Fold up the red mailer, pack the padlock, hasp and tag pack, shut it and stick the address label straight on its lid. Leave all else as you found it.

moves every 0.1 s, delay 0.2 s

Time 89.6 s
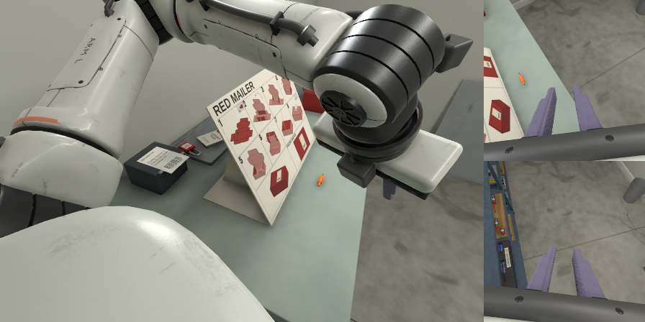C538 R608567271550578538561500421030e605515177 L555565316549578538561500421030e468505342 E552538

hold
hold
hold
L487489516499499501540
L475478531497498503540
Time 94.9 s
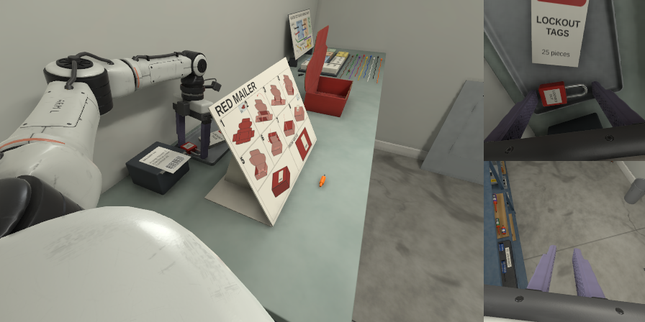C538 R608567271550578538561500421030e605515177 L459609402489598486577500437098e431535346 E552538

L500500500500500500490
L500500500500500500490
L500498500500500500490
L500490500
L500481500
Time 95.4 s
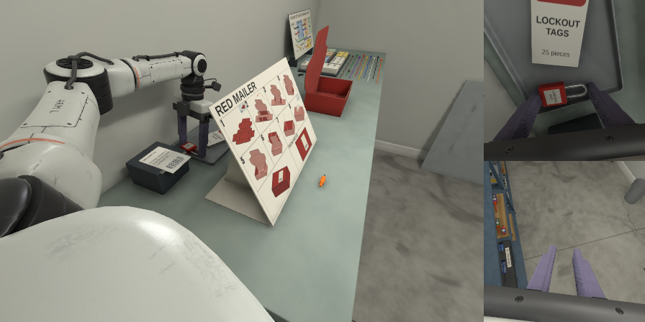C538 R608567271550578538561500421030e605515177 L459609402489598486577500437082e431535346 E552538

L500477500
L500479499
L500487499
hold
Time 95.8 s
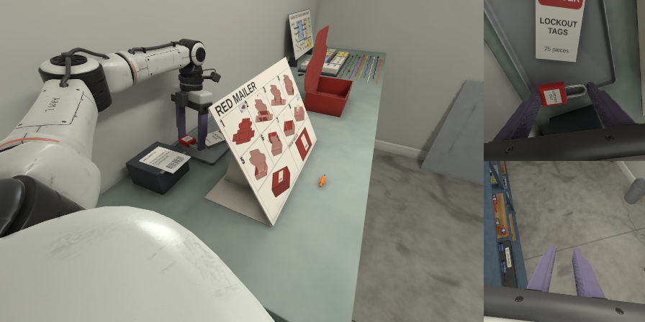C538 R608567271550578538561500421030e605515177 L459601402489598486577500437082e430534345 E552538

hold
hold
L506500507500515500500e510495503
L512499514500531500500e518493505
L514497517501537500500e519493506
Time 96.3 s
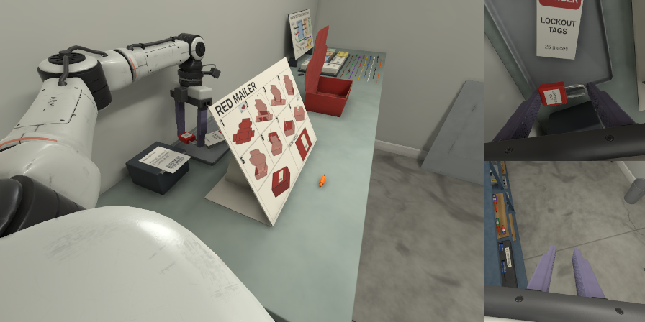C538 R608567271550578538561500421030e605515177 L459599402489598486577500437082e430533345 E552538

L514498517501537500500
L514498517501537500500
L514500516500537500500
L513501515500536500500
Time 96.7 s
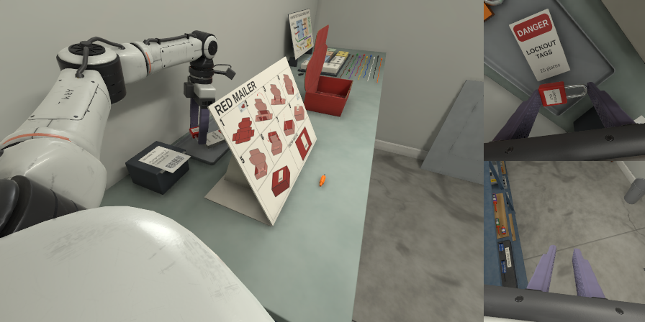C538 R608567271550578538561500421030e605515177 L465597408484598493536500407082e438530348 E552538

L512502514501536500500
L510503512501537500500
L509504511500537500500e499500500
L510504511500536499500e499498500
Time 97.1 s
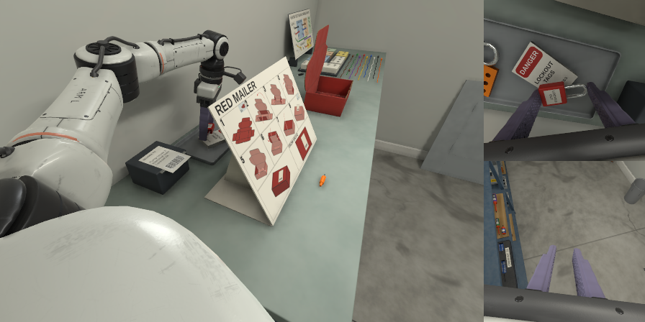C538 R608567271550578538561500421030e605515177 L471598415483598503481500402082e443530349 E552538

L511505510500535499500
L508506508500528500500
L505508506500519500500
L503511503500510500500
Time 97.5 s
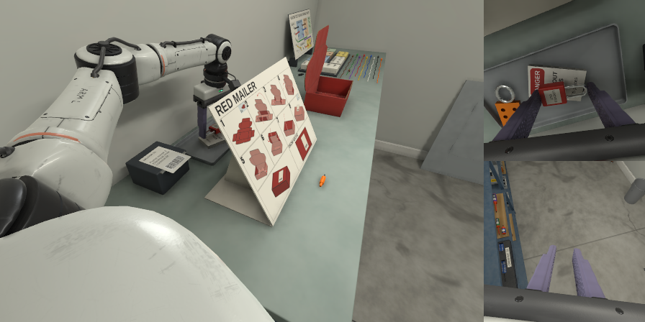C538 R608567271550578538561500421030e605515177 L475600420487599512431500427082e443531349 E552538

L501512500500504500540
L500507500501501500540
L499502500500499500540
L500500500500499500540
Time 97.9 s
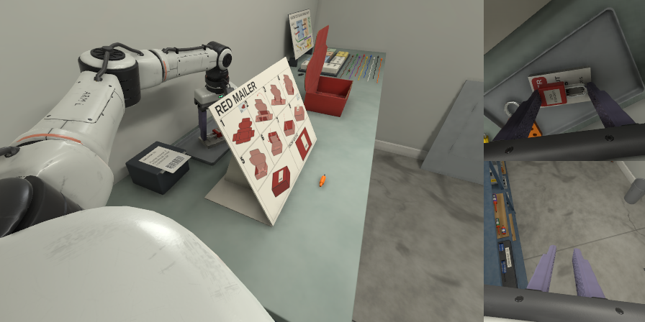C538 R608567271550578538561500421030e605515177 L477605421490599514419499442082e443533349 E552538

L501500500500500500529
hold
hold
hold
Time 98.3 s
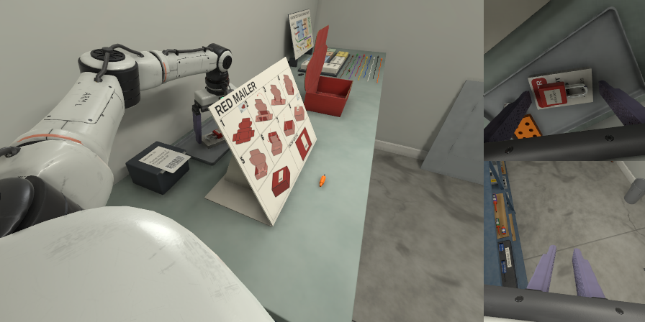C538 R608567271550578538561500421030e605515177 L477605421489598514419500441122e443533349 E552538

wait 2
L501506501504500502500
L502511502507500505460
L501509501505500504460
L501503500502500501460
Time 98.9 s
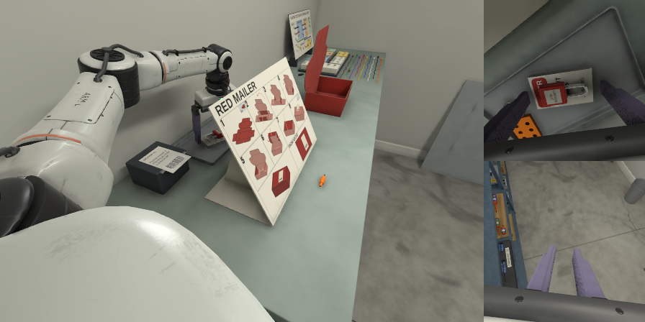C538 R608567271550578538561500421030e605515177 L477606421488598516419500441127e443533349 E552538

hold
L500499500500500500460
L500500500500500500460
L500498500500500500490
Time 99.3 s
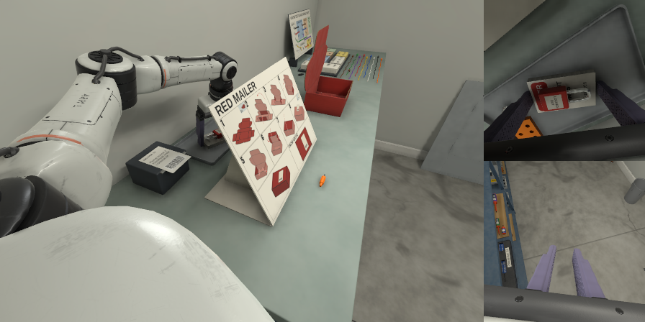C538 R608567271550578538561500421030e605515177 L477609422485597521419500441109e442534349 E552538

L500489500500499500490
L500479500500499500490
L500474500500500500500
L499475500
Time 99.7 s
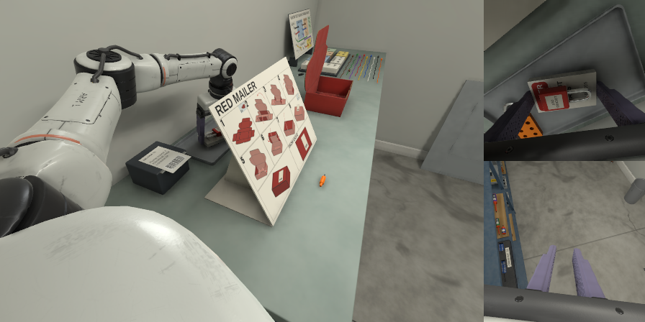C538 R608567271550578538561500421030e605515177 L477605422485597521420500440109e442533348 E552538

L500485500
L500495500
hold
hold
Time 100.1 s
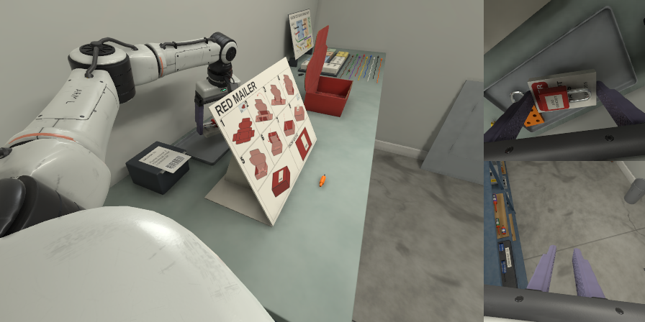C538 R608567271550578538561500421030e605515177 L477597422485597521420500441109e441531348 E552538

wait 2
L499482496500503500500e494491497
L497465491500506500500
L495457489500507500500
L495459489500508500500
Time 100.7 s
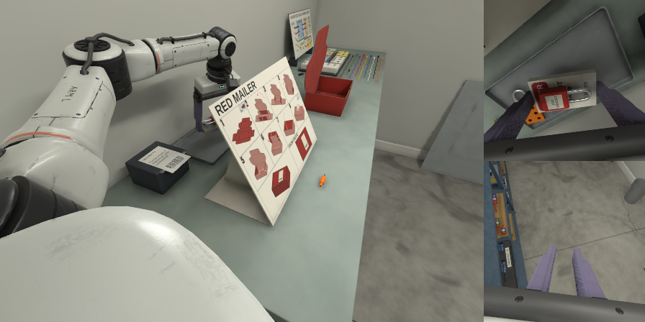C538 R608567271550578538561500421030e605515177 L477592420486597522418500443109e440529348 E552538

L497459490500509500500
L499458490499510501500
L502457490499511501500
L504457489500513500500
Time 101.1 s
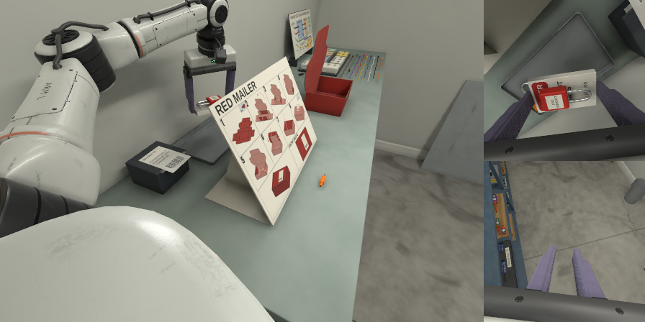C538 R608567271550578538561500421030e605515177 L475573416489597524411501455109e434526345 E552538

L506456489500515500500
L507455489500515500500e505481497
L508455489500516500500
L509456489500516500500
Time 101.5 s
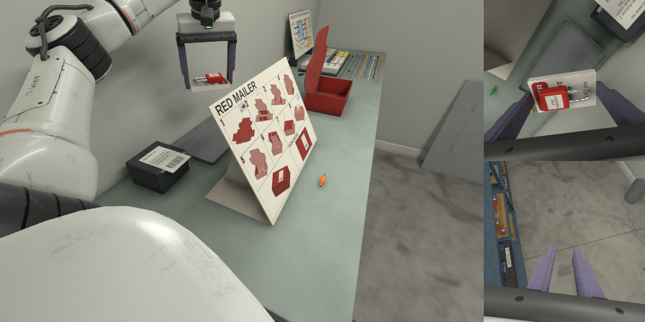C538 R608567271550578538561500421030e605515177 L477554411494597525403500474109e434521344 E552538

L510459488500515500500
L513463485500514500500
L517469482500512500500
L521475479500510500500e508484495
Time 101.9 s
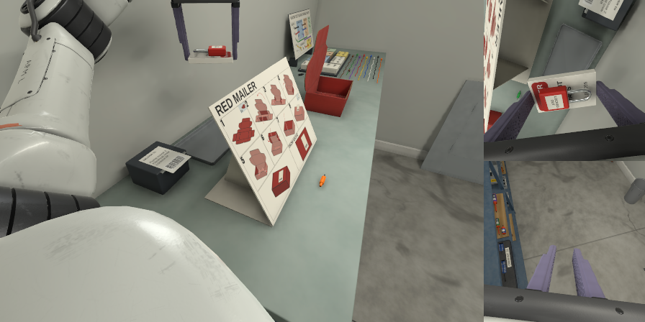C538 R608567271550578538561500421030e605515177 L481536406500597526400500498109e438513343 E552538

L525483475500507501500e504486493
L528490472500505500500e504488495
L531494469500504500500e505491496
L533497468500503500500e506488495
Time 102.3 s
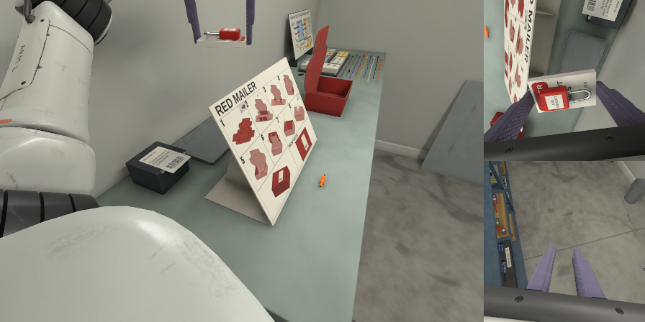C538 R608567271550578538561500421030e605515177 L491526395503597526401500512109e441506341 E552538

L533499467500503500500e508488495
L532500467499502499500e510491497
L529503467499501499500e509494499
L527507466e506493497
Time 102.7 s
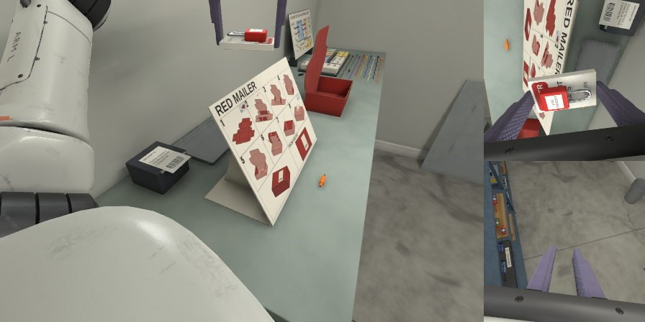C538 R608567271550578538561500421030e605515177 L505525381504596526401499517109e444501339 E552538

L523512465499499500500e503492495
L519515464499498500500e502494496
L516519463500497499500e502498499
L515522463500496499500e504500500
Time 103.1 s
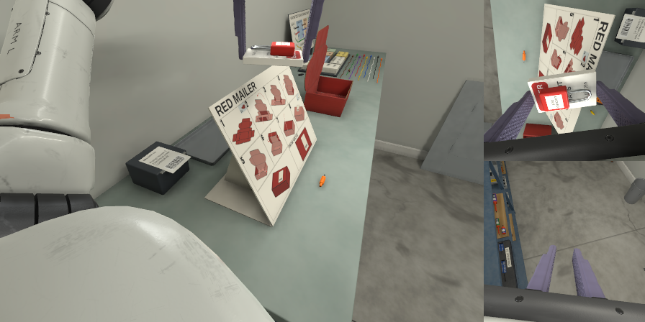C538 R608567271550578538561500421030e605515177 L516529366504597526401499516109e447498337 E552538

L514523463499496500500e507498500
L514523462499496500500e509496499
L514522462499496500500e511495498
L513521465499496500500e513495498
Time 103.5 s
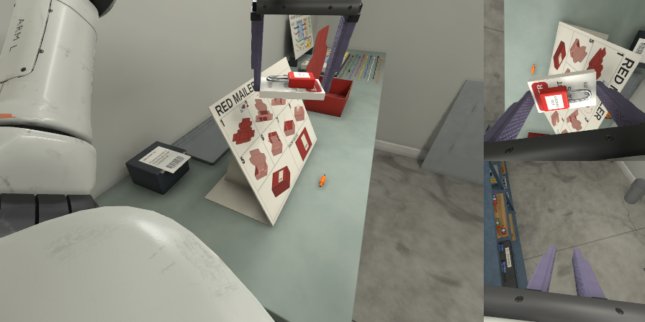C538 R608567271550578538561500421030e605515177 L522539349502596527400500510109e449497337 E552538

L508513478
hold
hold
hold
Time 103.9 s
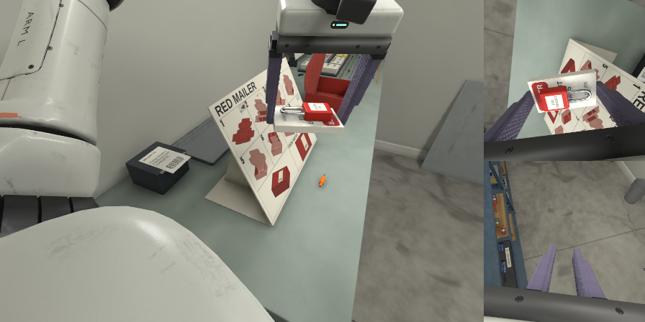C538 R608567271550578538561500421030e605515177 L527547337501596526400500505109e454495336 E552538

hold
hold
B500500498
B500500493
B500500486
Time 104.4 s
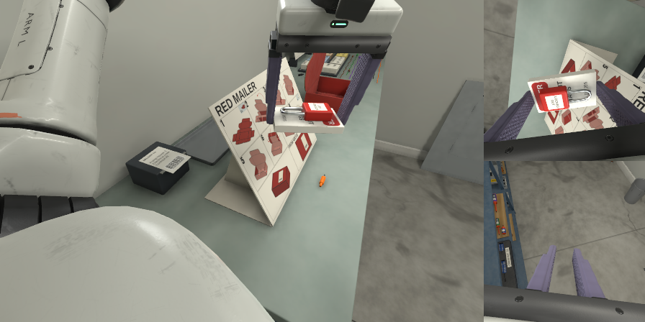C538 R608567271550578538561500421030e605515177 L527546337501597526400500506109e454495336 E552538

B500500479
R501500499 B500500472
L501499499 B500500465
B500500458
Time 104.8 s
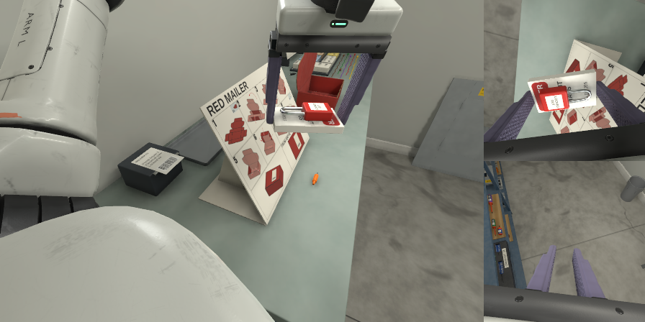C538 R608567271550578538561500421030e605515177 L527546337501597526400500506109e454495336 E552538

B500500452
R500500499 B500500446
B500500441
B500500436
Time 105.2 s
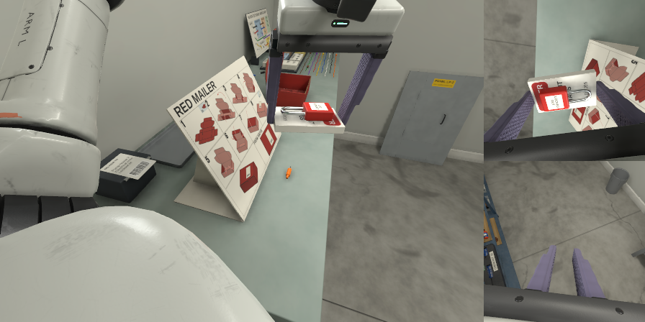C538 R608567271550578538561500421030e605515176 L527546337501597526400500506109e454495336 E552538

L501500500 B500500432
B500500428
B500500424
R500500499 B500500422
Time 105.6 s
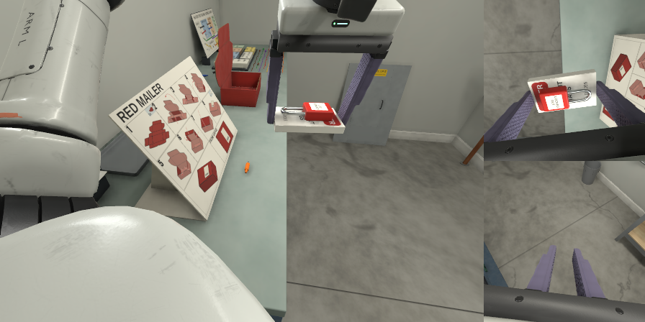C538 R608567271550578538561500421030e605515176 L527546337501597526400500506109e454495336 E552538

L500499499 B500500420
B500500419
B500500418
B500500418
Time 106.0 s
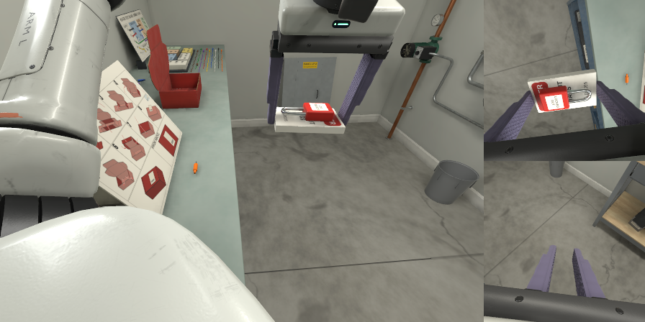C538 R608567271550578538561500421030e605515176 L527547337501597526400500506109e454495336 E552538

B500500418
B500500419
B500500422
B500500424
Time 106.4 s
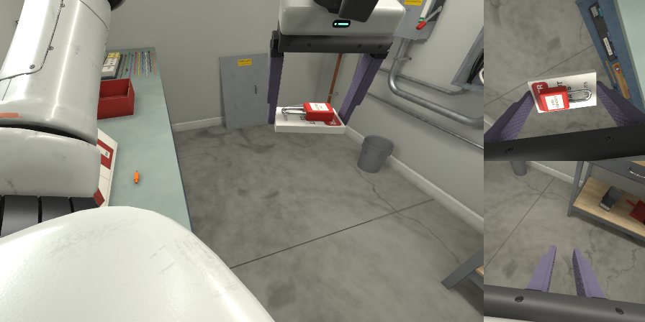C538 R608567271550578538561500421030e605515176 L527546337501597526400500506109e454495336 E552538

B500500427
B500500431
B500500436
B500500440
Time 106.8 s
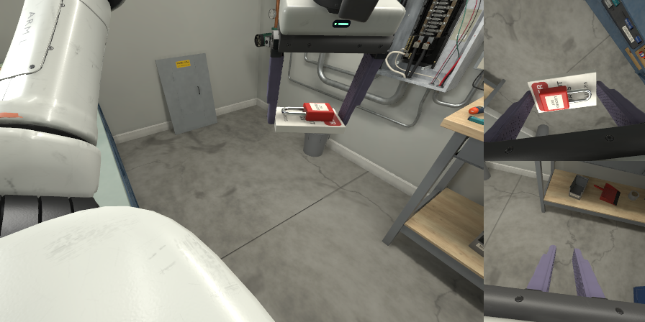C538 R608567271550578538561500421030e605515176 L527546337501597526400500506109e454495336 E552538

B500500445
R500500501 B500500451
B500500458
L499500501 B500500464
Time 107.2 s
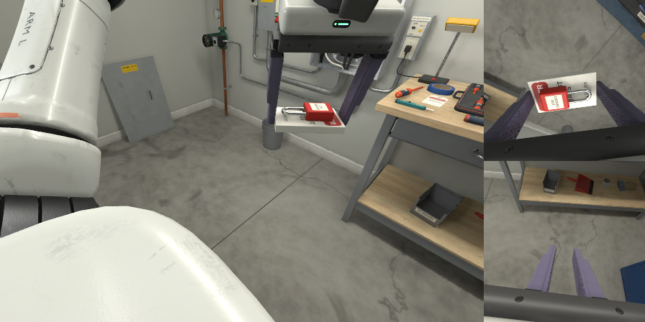C538 R608567271550578538561500421030e605515176 L527546337501597526400500506109e454495336 E552538

B500500470
L499499500 B500500477
B500500485
R499500501 L499499500 B500500493
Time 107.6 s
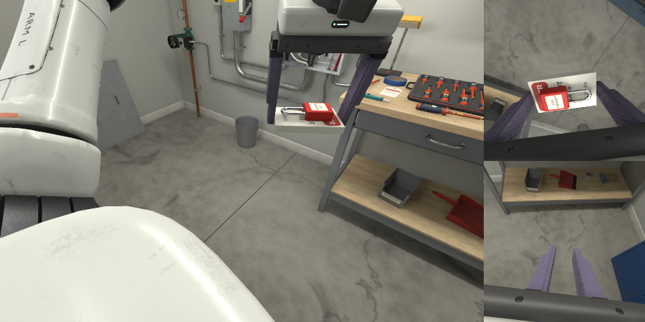C538 R608567271550578538561500421030e605515176 L527547337501597526400500506109e454495336 E552538

B501500499
B503500505
B507500511
B511500517
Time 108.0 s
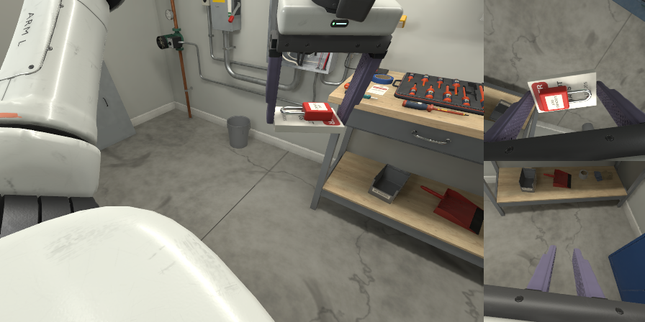C538 R608567271550578538561500421030e605515177 L527546337501597526400500506109e454495336 E552538

B515500523
R500500501 L500500501 B518501529
L499500501 B522501534
B525501539
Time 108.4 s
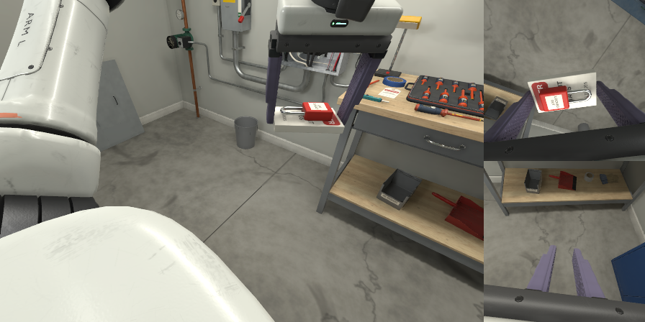C538 R608567271550578538561500421030e605515177 L527546337501597526400500506109e454495336 E552538

R500500501 B528501545
B531501550
B534502554
B537502558
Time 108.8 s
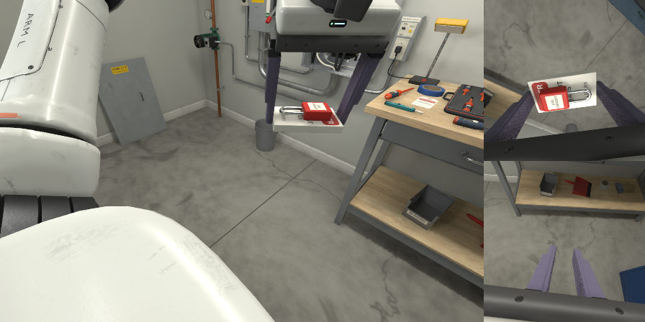C538 R608567271550578538561500421030e605515177 L526546338501597526400500506109e453495336 E552538

B539502563
R500500501 L499500500 B541502567
B544503570
B546503573
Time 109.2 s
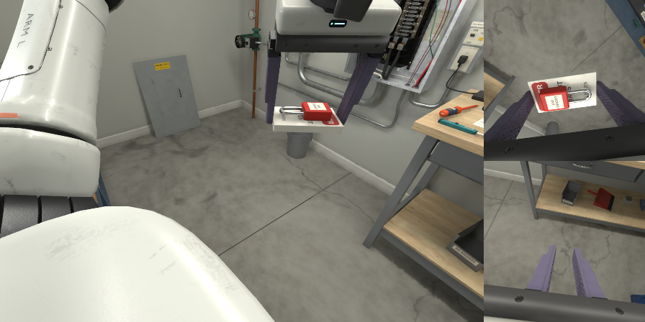C538 R608567272550578538561500421030e605515177 L526546338501597526400500506109e453495336 E552538

B547504575
B549504578
B550504580
B551504582
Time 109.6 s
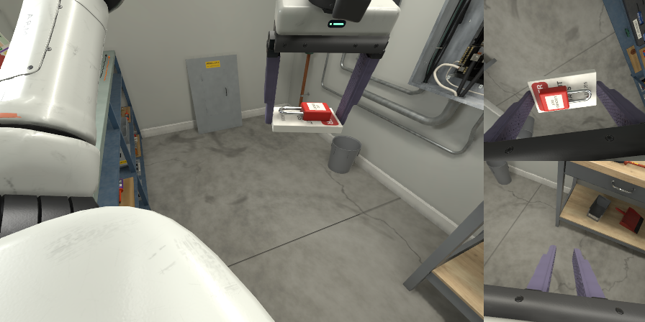C538 R608567272550578538561500421030e604515177 L526546337501597526400500506109e453495336 E552538

B552504583
B552504584
B552504584
B553504583
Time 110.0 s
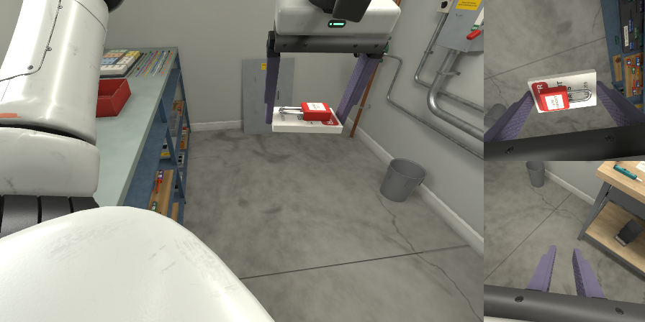C538 R608567272550578538561500421030e605515177 L526546337501597526400500506109e453495336 E552538

B553504583
B552504583
B550503581
B549503579
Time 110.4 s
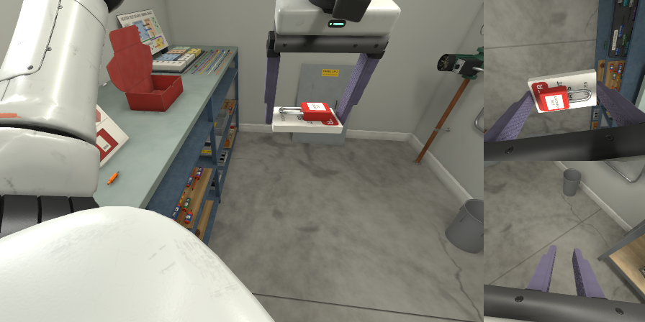C538 R608567272550578538561500421030e605515177 L526546337501597526400500506109e453495336 E552538

B548504577
B547504575
B545503572
B543502569
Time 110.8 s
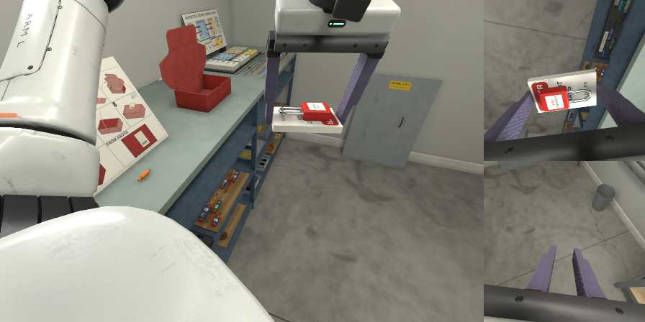C538 R608567272550578538561500421030e605515178 L526546337501597526400500506109e453495337 E552538

B541502565
B539502561
B536502557
B533502553
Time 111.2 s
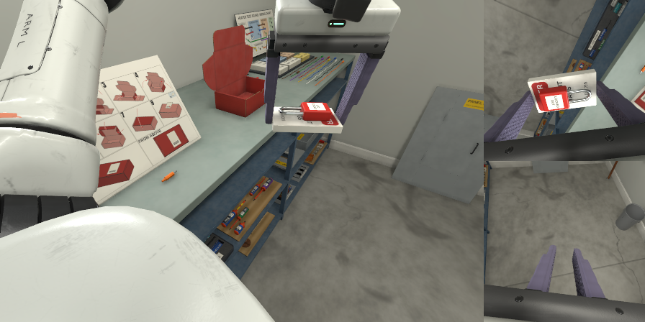C538 R608567272550578538561500421030e605515177 L526546337501597526400500506109e453495336 E552538

L500499499 B530501548
R500500499 B526501543
B523501538
B520501532
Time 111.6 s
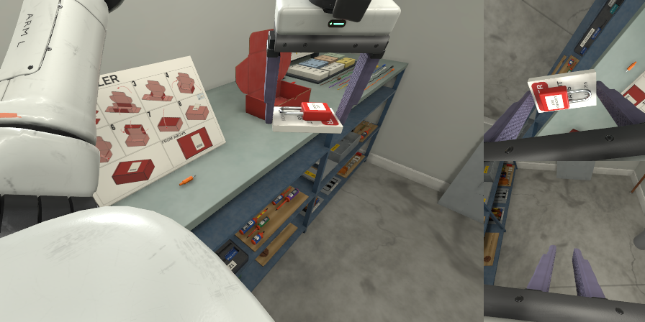C538 R608567272550578538561500421030e605515177 L526546337501597526400500506109e453495336 E552538

B517500526
B513500521
L501499499 B510500515
R499499498 B506500509
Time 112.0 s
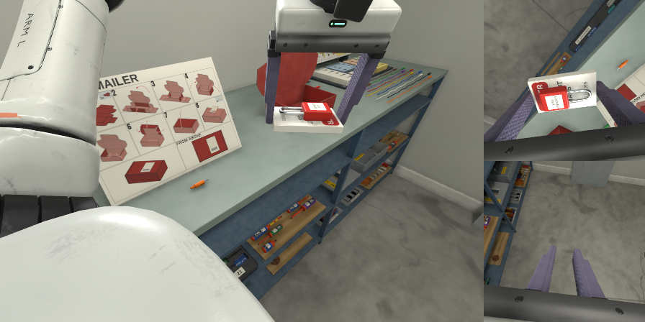C538 R608567271550578538561500421030e605515177 L526547337501597526400500506109e453495336 E552538

hold
B503500501
B509500500
R501501501 B516500500
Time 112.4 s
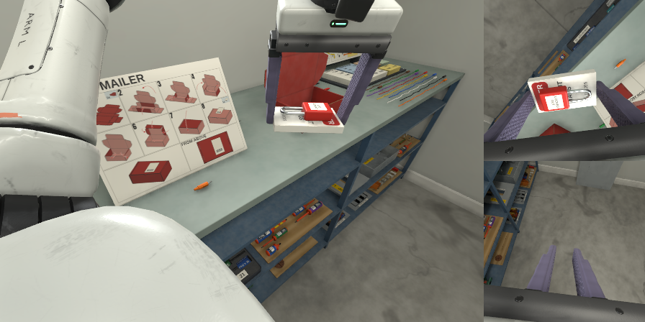C538 R608567271550578538561500421030e605515177 L527547337501597526400500506109e453495336 E552538

B522500500
B528500500
B533500500
B538500500
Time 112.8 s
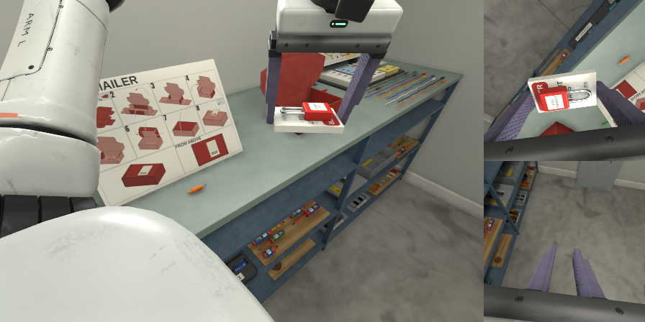C538 R608567271550577538561500421030e605515177 L527546337501597526400500506109e454495336 E552538

B544500500
B549500499
B553500499
B557500500
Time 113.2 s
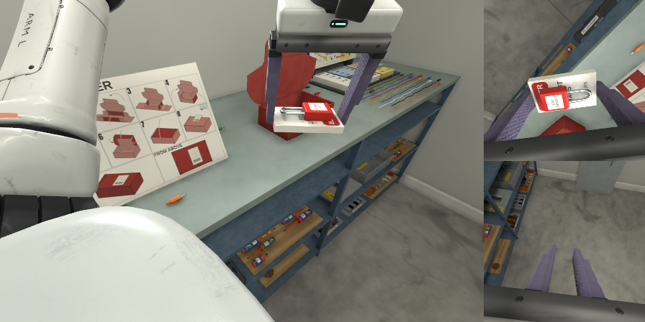C538 R608567271550577538561500421030e605515177 L527546337501597526400500506109e454495336 E552538

B561500500
B564500500
B566500499
B568500499
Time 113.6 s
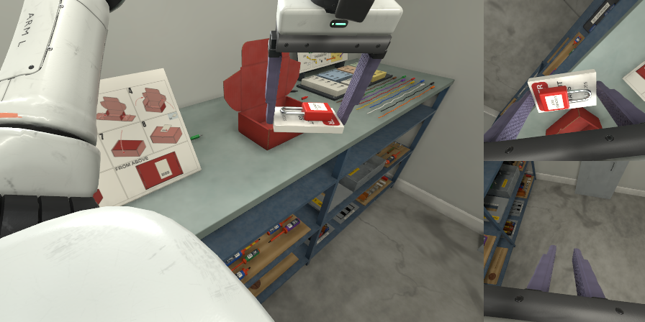C538 R608567271550577538561500421030e605515177 L527546337501597526400500506109e454495336 E552538

B570500499
B571500500
B572500500
B572500500
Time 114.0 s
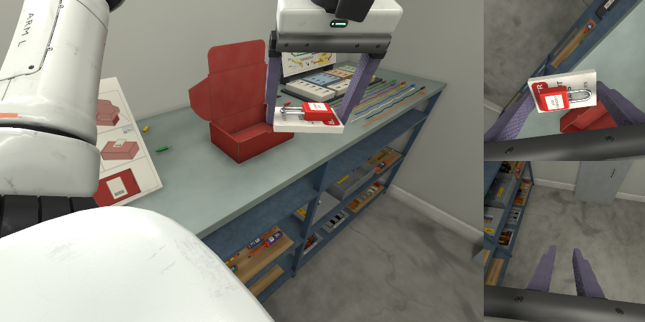C538 R608567271550578538561500421030e605515177 L527546337501597526400500506109e454495336 E552538

B571500499
B570500499
B569500499
B566500500
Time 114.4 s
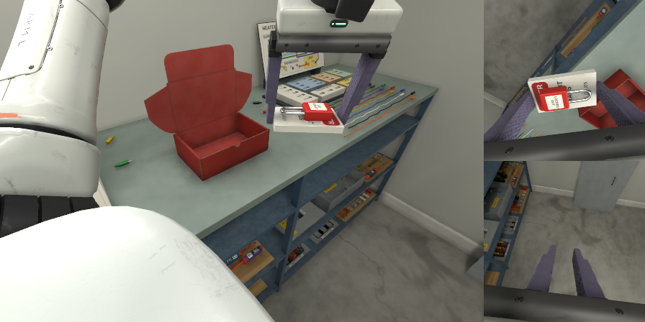C538 R608567271550578538561500421030e605515177 L527546337501597526400500506109e454495336 E552538

B563500500
B560500500
B557500499
B553500499
